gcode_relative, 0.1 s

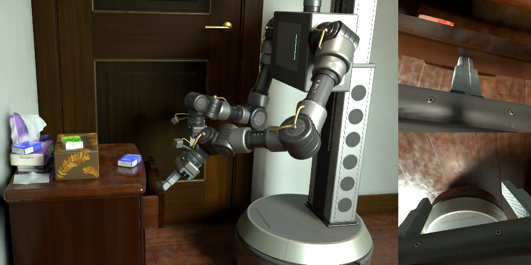R 455 -98 520, 0 0 -100, 0 -100 0, 110. L 618 241 521, 70 -1 -71, 0 -100 0, 0. Camera 801 1627 1092, -20 -94 -27, -98 20 3

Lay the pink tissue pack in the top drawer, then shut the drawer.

T2 G91 G1 X9.2 Y-0.2 Z0.2
